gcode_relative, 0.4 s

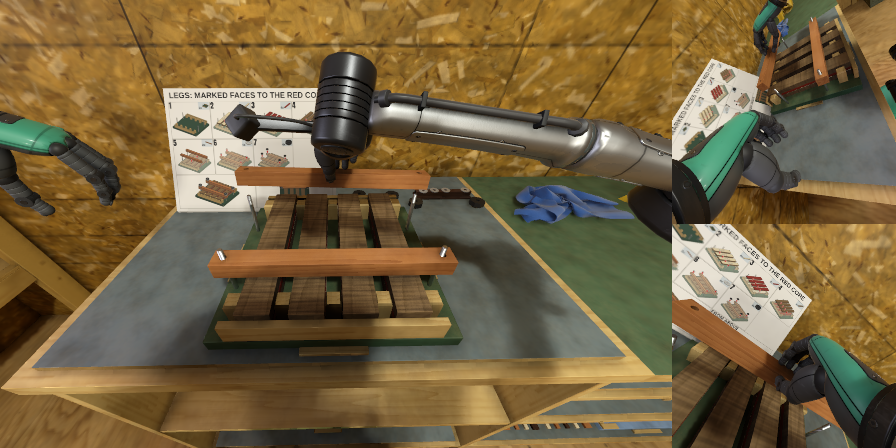R 574 10 552, 36 0 -93, 93 1 36, 20, tips 16 41 122, 21 75 126, 4 77 126, -12 71 122, -28 73 109. L 474 390 558, 0 0 -100, -44 90 0, 55, tips 15 -12 124, 21 -82 126, 4 -81 125, -13 -82 122, -28 -84 109. Base. Head 0 26. Camera 191 0 741, 78 0 -63, 0 -100 0

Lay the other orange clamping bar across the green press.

T1 G91 G1 X-5.8 Y1.2 Z-2.8 A-0.5 B-2.4 C0.5 S5.2
T2 G91 G1 X0.0 Y0.0 Z0.0 A0.0 B0.0 C0.0 S54.5
